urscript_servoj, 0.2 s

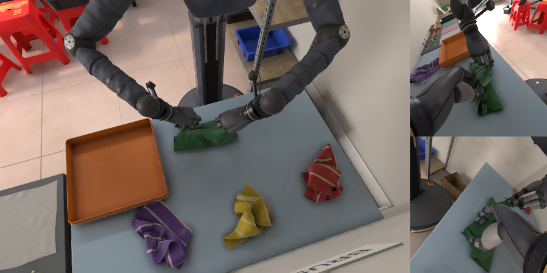R joints 8 57 -36 109 84 -60 -66, 354 -230 37, 0 0 -100, 1 100 0, 42, tips 15 19 124, 24 76 125, 6 76 125, -10 40 66, -22 39 59. L joints 55 14 -77 80 89 -63 -30, 421 -84 92, -31 1 -95, -1 100 1, 0, tips 19 -52 122, 23 -67 125, 6 -55 125, -10 -43 56, -22 -42 50. Torso joints 765. Base. Camera 829 -262 847, -44 10 -89, 28 96 -3
servoj([0.1422, 1.0028, -0.6287, 1.9002, 1.4716, -1.0541, -1.1521]) # right
rq_move(144) # right
set_thumb([0.015, 0.019, 0.124]) # right
set_index([0.024, 0.076, 0.125]) # right
set_middle([0.006, 0.076, 0.125]) # right
set_ring([-0.010, 0.040, 0.066]) # right
set_little([-0.022, 0.039, 0.059]) # right
servoj([0.9566, 0.2431, -1.3435, 1.3899, 1.5581, -1.0973, -0.5227]) # left
rq_move(255) # left
set_thumb([0.019, -0.052, 0.122]) # left
set_index([0.023, -0.067, 0.125]) # left
set_middle([0.006, -0.055, 0.125]) # left
set_ring([-0.010, -0.043, 0.056]) # left
set_little([-0.022, -0.042, 0.050]) # left
set_torso([0.765])
set_base([0.000, 0.000, 0.0000])

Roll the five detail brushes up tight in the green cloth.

servoj([0.1177, 0.9979, -0.6223, 1.9010, 1.4532, -1.0112, -1.1142]) # right
rq_move(162) # right
set_thumb([0.015, 0.026, 0.123]) # right
set_index([0.024, 0.072, 0.125]) # right
set_middle([0.006, 0.072, 0.125]) # right
set_ring([-0.010, 0.040, 0.065]) # right
set_little([-0.021, 0.039, 0.059]) # right
set_thumb([0.017, -0.060, 0.118]) # left
set_index([0.023, -0.066, 0.124]) # left
set_middle([0.005, -0.050, 0.122]) # left
set_ring([-0.011, -0.043, 0.055]) # left
set_little([-0.021, -0.041, 0.051]) # left
set_base([0.000, 0.000, -0.0003])
